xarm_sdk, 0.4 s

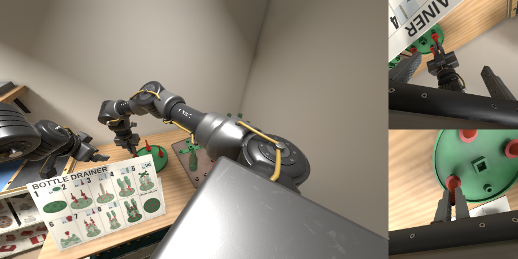R 661 -265 115, 0 0 -100, -79 -61 0, 9. L 607 -118 315, 44 -37 -82, 90 17 40, 110. Base. Head -55 41. Camera 99 -69 708, 43 -61 -66, -82 -58 0
right.set_servo_cartesian([660.6, -265.5, 115.2, 179.7, -0.1, -52.5])
right.set_gripper_position(67)
left.set_servo_cartesian([606.6, -118.3, 314.9, 153.7, 23.9, 89.4])
left.set_gripper_position(850)
base.move(0.0, 0.0, 0.0)
head.move(-54.9, 41.3)

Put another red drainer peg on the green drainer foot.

right.set_servo_cartesian([660.3, -265.6, 98.3, 179.8, -0.2, -52.5])
right.set_gripper_position(0)
left.set_servo_cartesian([606.7, -118.5, 314.8, 153.8, 23.9, 89.4])
head.move(-54.8, 41.3)
